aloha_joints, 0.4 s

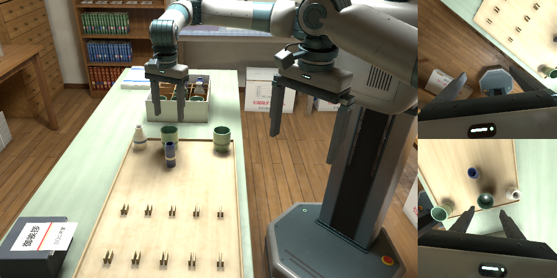R joints 92 69 -91 111 -89 91 20, 529 -428 126, 0 0 -100, 38 -93 0, 74. L joints 94 24 -73 105 -81 107 -97, 550 67 257, 0 0 -100, 0 -100 0, 128. Torso joints 662. Base. Camera 1094 366 632, -58 -62 -53, -73 68 0
[1.647, 0.412, -1.282, 1.826, -1.420, 1.861, -1.696, 1.00, 1.610, 1.207, -1.591, 1.946, -1.558, 1.580, 0.351, 0.58, 0.662, 0.000, 0.000, 0.000]

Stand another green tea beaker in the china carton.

[1.647, 0.412, -1.282, 1.827, -1.419, 1.861, -1.695, 1.00, 1.591, 1.159, -1.592, 1.921, -1.573, 1.559, 0.374, 0.58, 0.662, 0.000, 0.000, 0.000]
